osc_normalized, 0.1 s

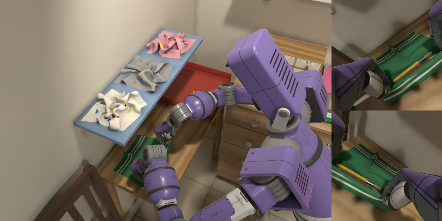R 532 14 55, -20 1 -98, 98 0 -20, 0, tips 16 45 121, 21 57 125, 4 54 124, -12 52 122. L 531 197 54, -21 0 -98, -98 0 21, 0, tips 15 -48 121, 20 -55 125, 4 -51 123, -12 -50 122. Base. Camera 117 732 1168, 34 -59 -73, -89 -46 -4

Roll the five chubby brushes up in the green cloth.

[0.038, -0.003, -0.005, 0.001, 0.046, 0.001, 1.00, 0.000, 0.000, 0.000, 0.000, 0.000, 0.000, 0.000, 0.000, 0.000, 0.000, 0.000, 0.000, 0.029, -0.001, -0.004, -0.001, 0.050, -0.001, 1.00, 0.000, 0.000, 0.000, 0.000, 0.000, 0.000, 0.000, 0.000, 0.000, 0.000, 0.000, 0.000, 0.000, 0.000, 0.000]
